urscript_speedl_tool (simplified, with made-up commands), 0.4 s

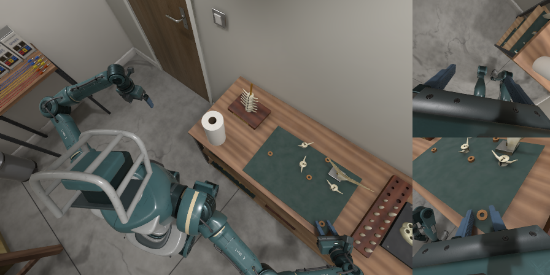R 368 1004 -33, -3 66 75, 100 -1 5, 36. L -433 780 510, 0 100 0, 95 0 -30, 110. Base. Camera 1032, -13 92 37, 99 14 0

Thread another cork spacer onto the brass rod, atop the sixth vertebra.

right: speedl(in_tool([0.000, 0.000, 0.000, 0.00, 0.00, 0.00]), a=5)
right: rq_move(212)
left: speedl(in_tool([0.000, 0.000, 0.000, 0.00, 0.00, 0.00]), a=5)
left: rq_move(0)
set_base([0.000, 0.000, 0.000])
